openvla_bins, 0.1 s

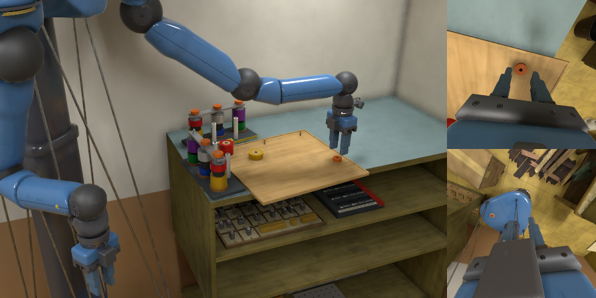R -278 308 1141, 1 89 46, -58 38 -72, 30. L 380 -4 1645, 1 89 46, 49 39 -78, 40. Base. Camera 808, -1 -89 -46

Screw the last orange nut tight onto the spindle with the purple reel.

128 128 128 128 128 128 82 127 129 128 128 122 125 110 128 128 128
